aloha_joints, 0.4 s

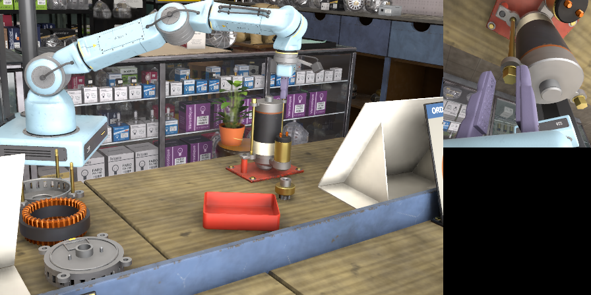R joints -5 63 -38 36 -1 106 142, 752 -68 225, -1 -1 -100, -21 -98 1, 24. Torso joints 582. Base. Camera 615 -1600 527, -2 96 -29, 100 3 3
[-0.081, 1.099, -0.660, 0.632, -0.017, 1.850, 2.477, 0.33, 0.582, 0.000, 0.000, 0.000]

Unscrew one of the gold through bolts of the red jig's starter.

[-0.081, 1.093, -0.656, 0.643, -0.008, 1.837, 2.477, 0.02, 0.582, 0.000, 0.000, 0.000]
